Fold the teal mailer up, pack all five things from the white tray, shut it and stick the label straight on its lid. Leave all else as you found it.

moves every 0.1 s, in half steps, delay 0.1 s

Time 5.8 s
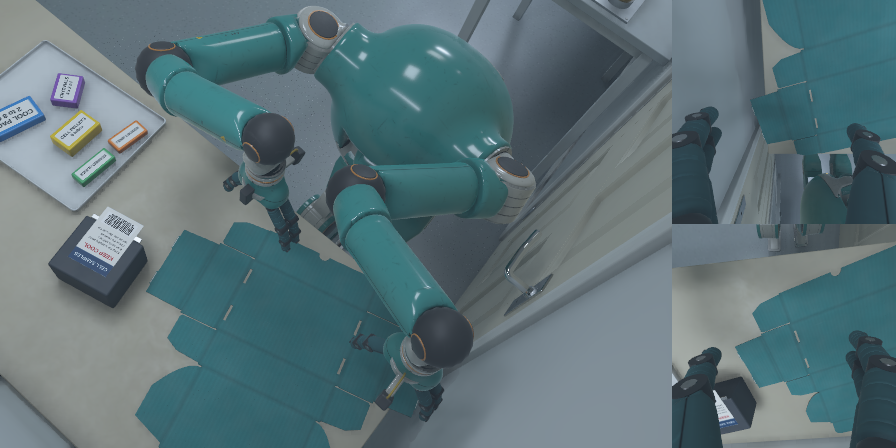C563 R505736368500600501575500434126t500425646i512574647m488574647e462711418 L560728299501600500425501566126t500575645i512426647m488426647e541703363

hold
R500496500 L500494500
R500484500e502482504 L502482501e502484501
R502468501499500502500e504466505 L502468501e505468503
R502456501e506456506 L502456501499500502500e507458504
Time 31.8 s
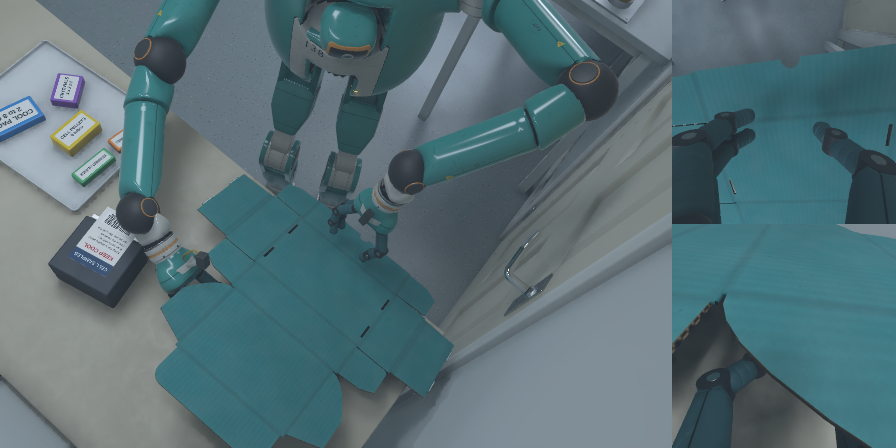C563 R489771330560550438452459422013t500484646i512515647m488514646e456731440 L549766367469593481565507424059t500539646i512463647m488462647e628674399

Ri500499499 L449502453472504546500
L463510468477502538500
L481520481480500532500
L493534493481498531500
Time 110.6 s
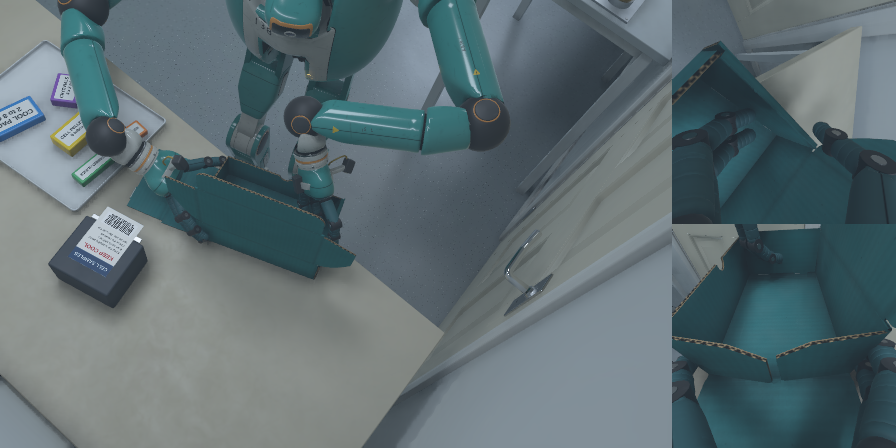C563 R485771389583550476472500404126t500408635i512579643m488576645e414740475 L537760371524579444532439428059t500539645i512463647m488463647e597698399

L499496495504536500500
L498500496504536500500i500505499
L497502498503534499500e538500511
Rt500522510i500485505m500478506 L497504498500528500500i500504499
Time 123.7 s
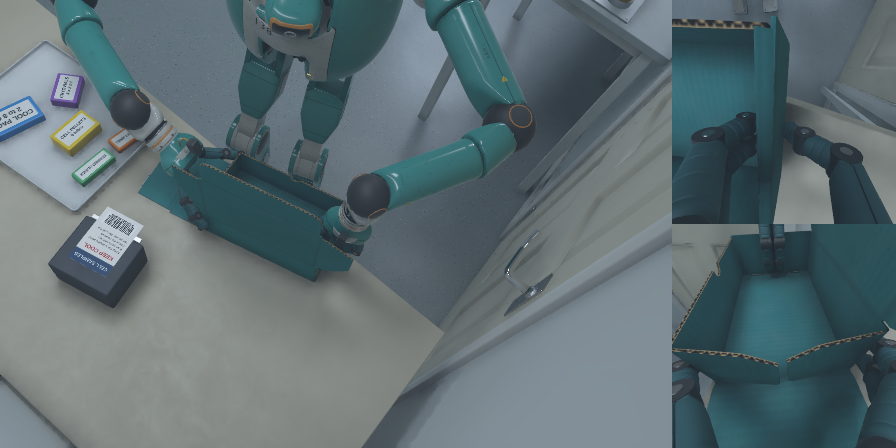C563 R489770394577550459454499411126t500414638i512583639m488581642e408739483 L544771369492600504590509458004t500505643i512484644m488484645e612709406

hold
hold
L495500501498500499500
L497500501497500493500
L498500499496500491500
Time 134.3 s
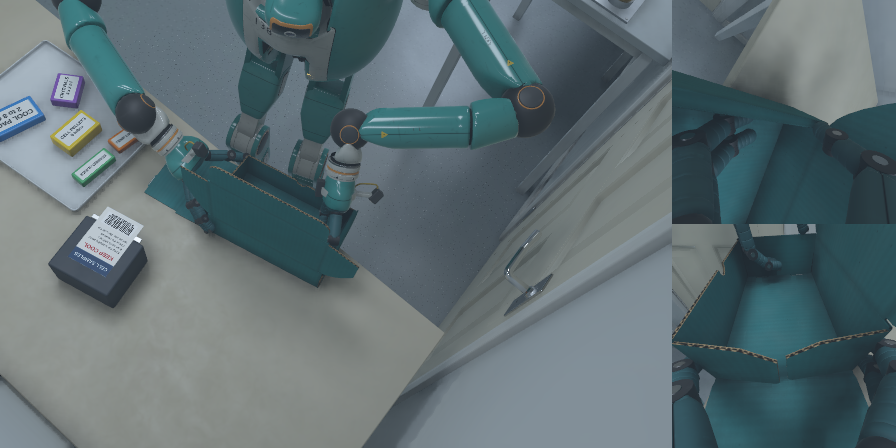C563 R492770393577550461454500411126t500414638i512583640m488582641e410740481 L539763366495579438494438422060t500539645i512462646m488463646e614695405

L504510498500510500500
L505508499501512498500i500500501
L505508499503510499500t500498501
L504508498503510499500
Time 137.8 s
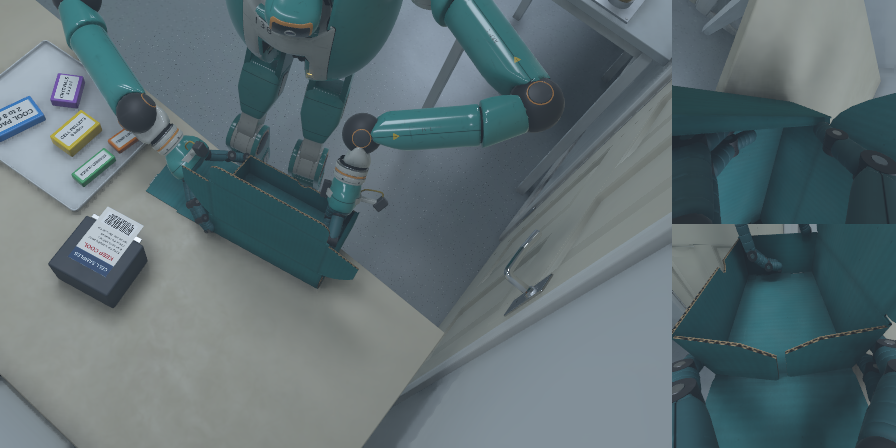C563 R492771394577550460454500411126t500414638i512585640m488582642e410740481 L539764365486577438483436425060t500540645i512461647m488463646e618695407

Rt500505502m500490504
Rt500504502i500501500m500492503 L508532495t500484499
Rt500503502m500494503 Li500504500
Ri500499500
Ri500494503
Rt500503502i500495503
Rt500502501i500498501m500497501 L506530494t500483499i500504500
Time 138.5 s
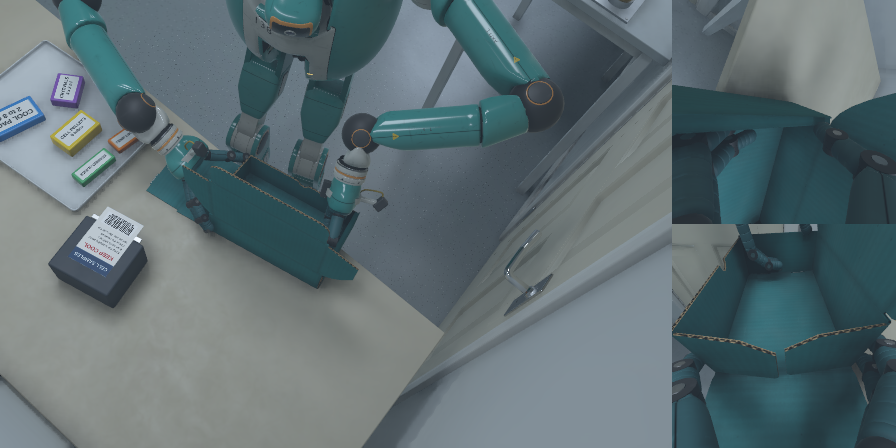C563 R492771394577550460454500411126t500412638i512584640m488581642e410740481 L539764365486577437482436425060t500540645i512461647m488463646e618695407

R500502496t500501500i500500499m500499500 L503526495511494497500
Rt500500499i500502498m500501499 L499522497510488499500i500505500
Rt500498498i500504497m500503498 L498520499507484500500i500504499
Rt500497498i500505497m500504498 L498518499507484500500i500500499
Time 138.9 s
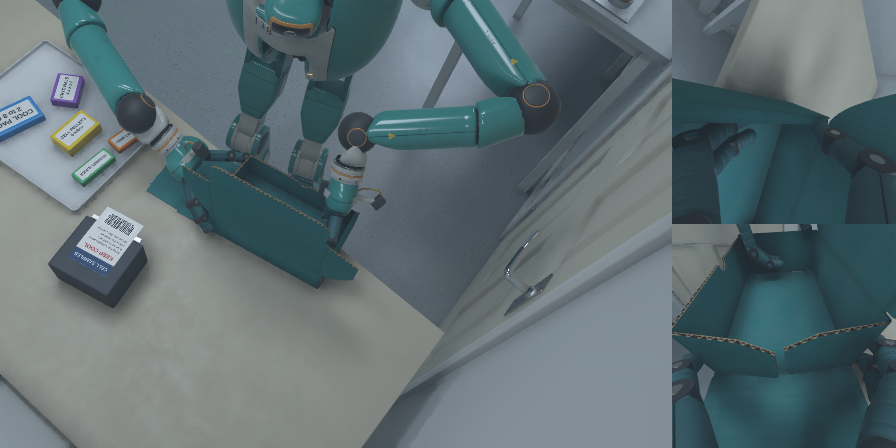C563 R492771394577550460454500411126t500411636i512585639m488583641e410741481 L538763364490576436489435425056t500537646i512465647m488463646e616696406

Rt500495497i500506496m500505497 L500518500i500498500
Rt500492494i500508495m500511493
Rt500492494i500507496 L501502498500500500500t500488498i500498501
Rt500497498i500504498 L501502498
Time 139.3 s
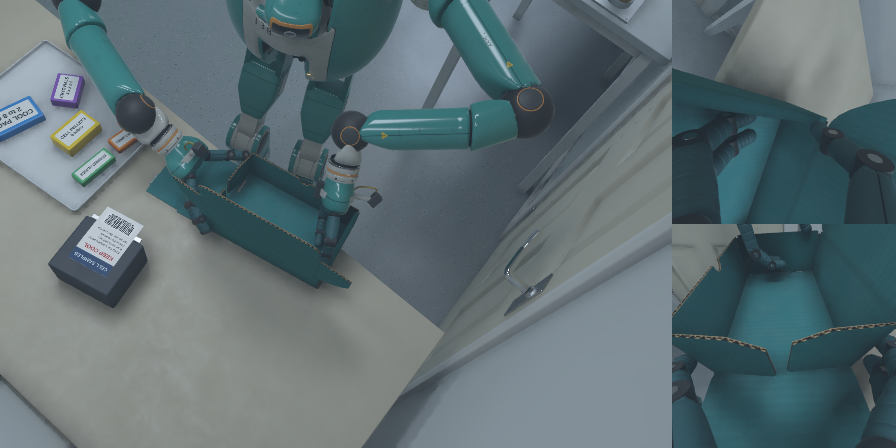C563 R492771394577550460454500411126t500404631i512594634m488592636e410740481 L538763364492575434492434425053t500533646i512464647m488463646e614697405

Rt500501500 Lt500492498i500499500
Lt500494499
Lt500496499
Lt500498499
Lt500499499
L501510503504500500500t500500499
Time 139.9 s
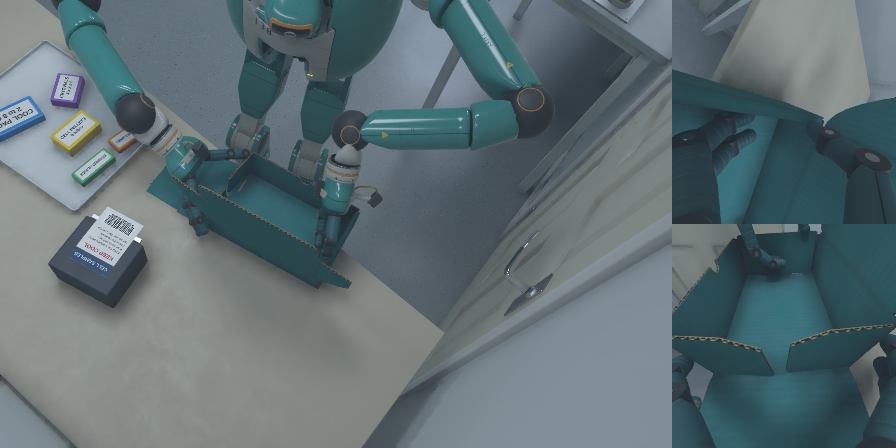C563 R492771393577550460454500411126t500405631i512595633m488594634e410740481 L538762364492575435492434425052t500532645i512463647m488463646e614697405

L504516505508500498500t500501500
L506522506513500498500t500501500
R503502499502502501500 Lt500501500
R505502499
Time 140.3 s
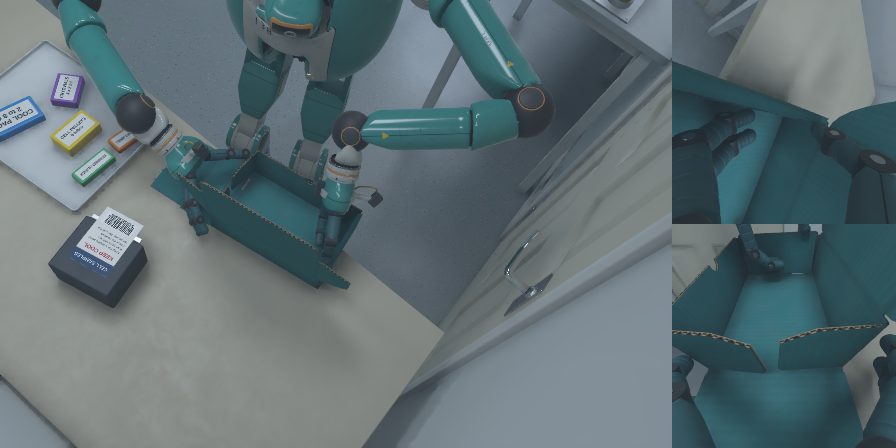C563 R492771394577550460454500411126t500405631i512595633m488594634e410740481 L538763365492578438492437423058t500539645i512463647m488463646e614696406

R507500497500504500500 L503516499505500499500
R505500499 Lt500495500
R504498500500502500500
R504498498500504500500 Lt500493501
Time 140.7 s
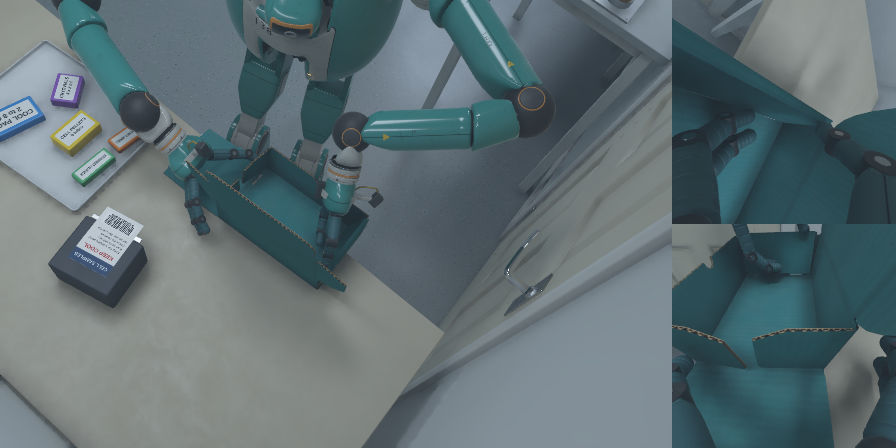C563 R493770394576550459452500412126t500405631i512595633m488594634e410740481 L539764365492578438492437422061t500541645i512463647m488463646e614696406

R504500498
R504500498500502500500 Lt500492501
Lt500491500
hold
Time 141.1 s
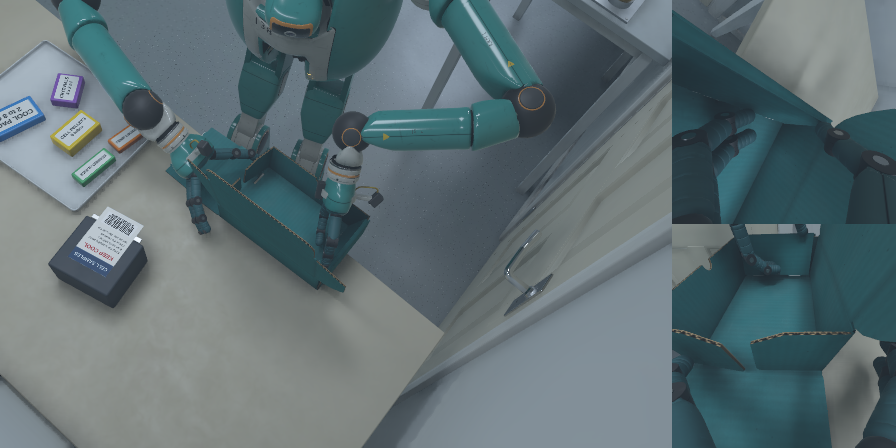C563 R494770393575550457450500413126t500405631i512595633m488594634e409740481 L539764365492578438492437423061t500541646i512463647m488463646e614696406

Lt500490499
hold
R501502503500502500500t500493495i500507496m500508495 Lt500490499
R504502516500508500500t500493494i500507495 Lt500489499
R508502529500514500500t500494495i500506496
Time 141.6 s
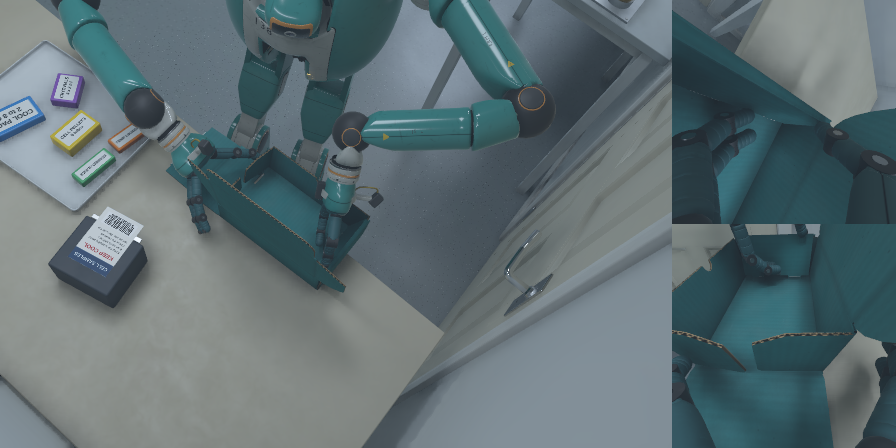C563 R494770395574550455448500415126t500400628i512600630m488600630e409740483 L539764365492578437492437423060t500540646i512462647m488463646e614696406

R511502532500514500500
R509502527500512500500 Lt500489499
R509500515500508500500
R512500503501506498500 Lt500488499
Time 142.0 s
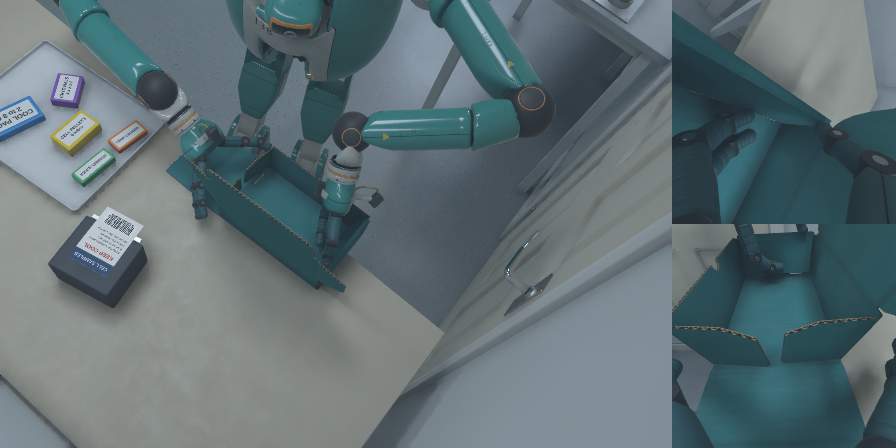C563 R496770401569550448440500420126t500398626i512603628m488602629e407742488 L539764364492578437492437423060t500540646i512462647m488463646e614696406

R516500496501506498500
R517502492
R516500489500502500500 Lt500488499
R513500489500504500500 Lt500487499
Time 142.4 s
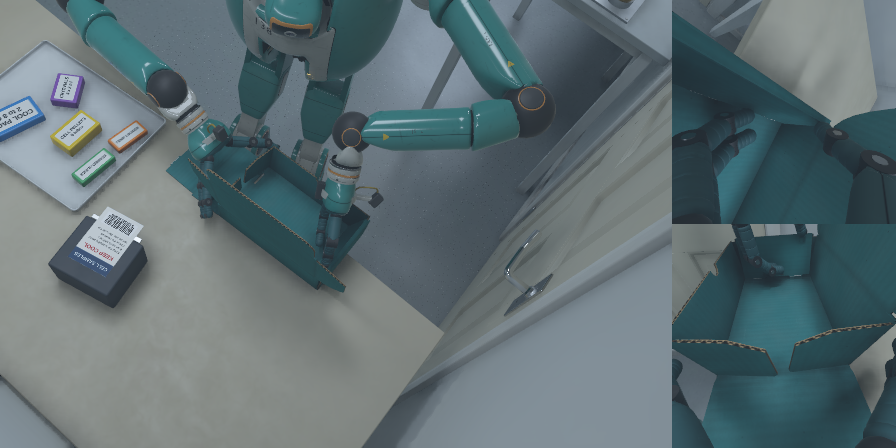C563 R500770400568550446438500422126t500398626i512603629m488602629e410745486 L539764364492578437492437423060t500540646i512462647m488463646e614696405

R509502494 Li500501500
R504502498
Lt500487499
hold
Rt500505505i500494504m500494504
Rt500512510i500486508m500487508 Lt500487499
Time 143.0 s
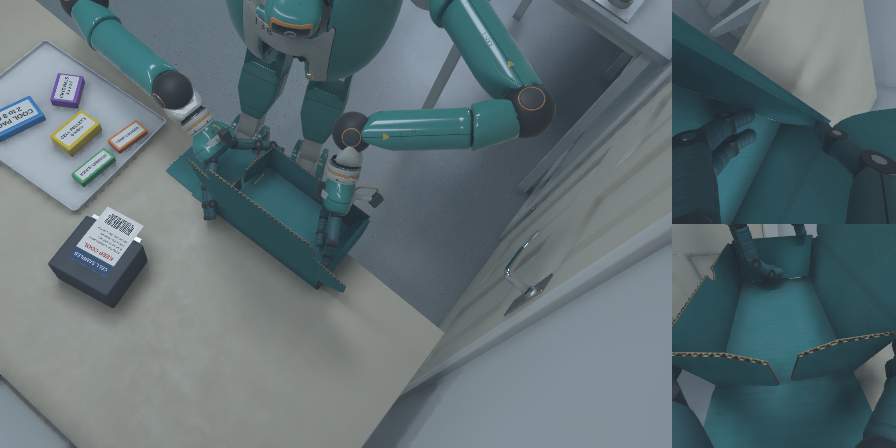C563 R501770399567550445437500423126t500398626i512602629m488602629e412746486 L539763364492578437492437423059t500539646i512462647m488463646e614696405

R502502497t500512510i500487508
Rt500514510i500488507m500489507
Rt500501501i500501500m500498502 Lt500486499
Rt500507504i500494504m500498501 Lt500487498i500501500
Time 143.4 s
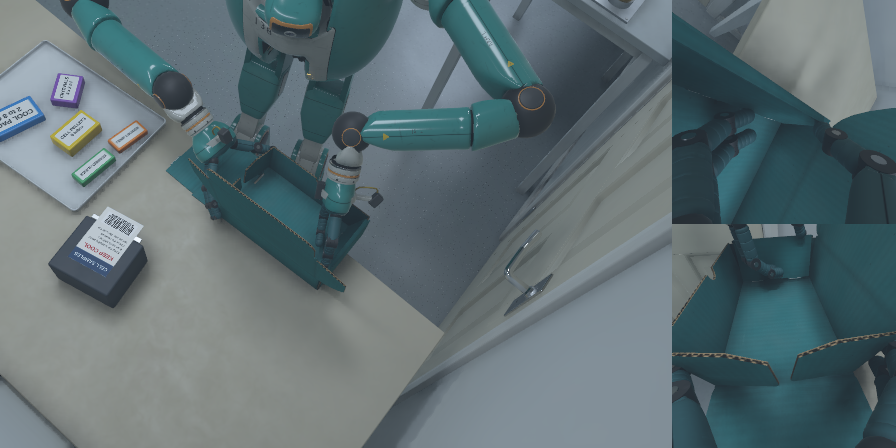C563 R501770399567550445437500423126t500408635i512592635m488589637e412746486 L538763364492577437492437423059t500539646i512462647m488463646e614696405

Rt500514507i500487507m500493503 Lt500487498
Rt500521510i500481510m500487506
Ri500482509
R503502495t500518508i500482507m500486505
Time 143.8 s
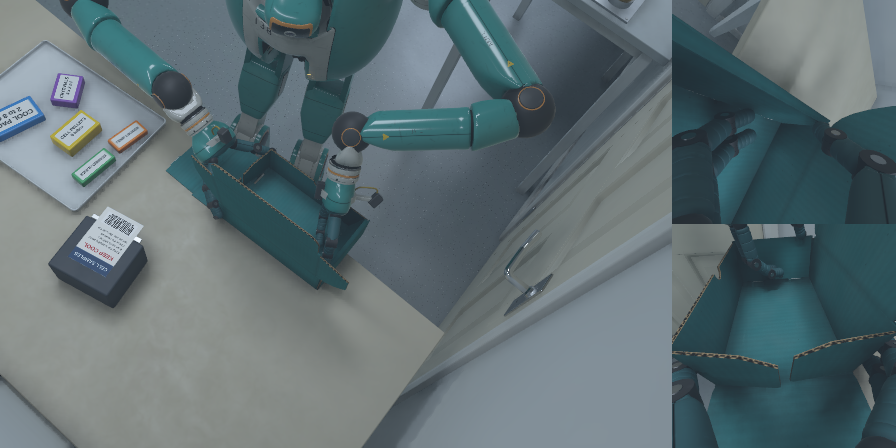C563 R501770399567550445437500422126t500415638i512586639m488584640e411746486 L538763364492577437492437423058t500538646i512463647m488463646e614696405

Rt500518508i500485506m500486505
hold
Ri500487506
R503504495t500518508m500486506
R503506495
R503508495
R503510495
hold
Rt500517508i500488506m500484506
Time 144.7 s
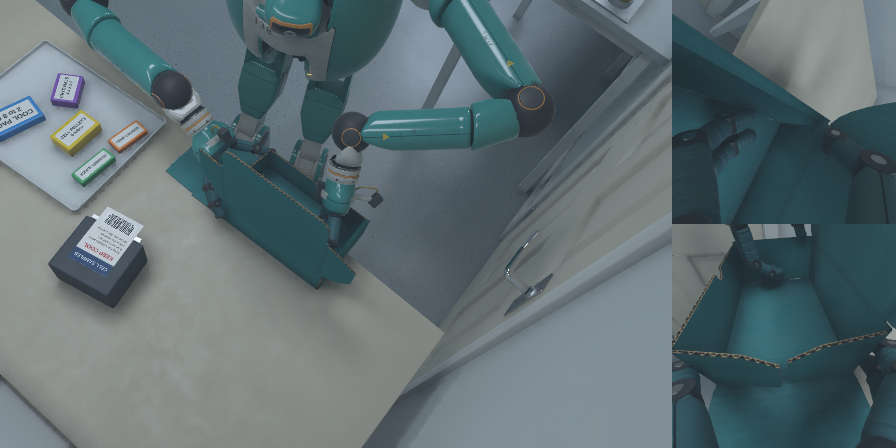C563 R501770399568549445437500422126t500415638i512585639m488583640e411746486 L539763364492578437492437423058t500538646i512463647m488463646e614696406

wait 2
L501512498508500498500
L500506496508498498500
L500502493t500488498
Rt500516507i500488505m500483506 L500498493507496500500
L500494493t500492499
